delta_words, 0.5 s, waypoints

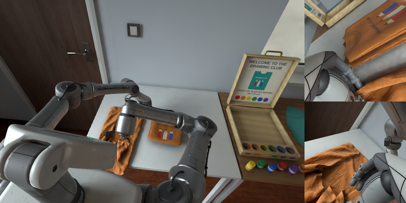R -119 745 517, 0 100 -1, -17 1 99, 30, tips 15 27 134, 25 74 135, 6 74 135, -11 75 132. L -22 843 774, -3 100 0, -100 -3 1, 13, tips 16 -34 135, 25 -63 136, 7 -63 136, -12 -65 132. Base. Camera 863, 3 70 72, 100 -4 0

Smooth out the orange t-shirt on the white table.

R right 0 tipaway 0 close 1t499500499i500500500m500500500r500500500 L left 5 down 1 tipaway 0 close 13t502489499i500511499m500511500r500511500 B500500500
